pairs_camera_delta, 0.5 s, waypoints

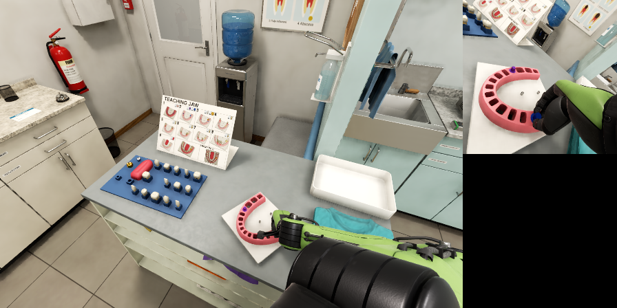R 161 282 769, 0 74 67, 14 -67 73, 9, tips 15 35 124, 23 60 125, 6 59 125, -10 40 62. Base. Head -42 42. Camera 781, 0 -74 -67

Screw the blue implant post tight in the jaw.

position x=-2 y=-1 z=+1 rotation rx=-1.4 ry=+26.4 rz=+24.7 grip=-9 thumb thumb_x=+3 thumb_y=+20 thumb_z=-8 index index_x=-2 index_y=-9 index_z=-3 middle middle_x=+0 middle_y=-10 middle_z=-5 ring ring_x=+0 ring_y=+1 ring_z=-5 | base forward=+0 left=+0 turn_left=+0.0
